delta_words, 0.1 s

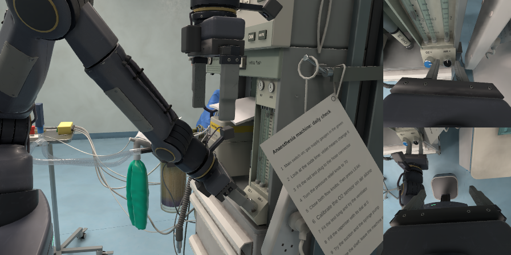R 31 59 440, 0 100 0, 29 0 -96, 110. L 124 296 612, 71 66 22, 20 11 -97, 38. Camera 360, 0 21 98, 100 -2 0

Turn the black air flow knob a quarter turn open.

R right 0 tipaway 0 L right 9 down 8 away 2 tipnear 6 ccw 6 tipright 2
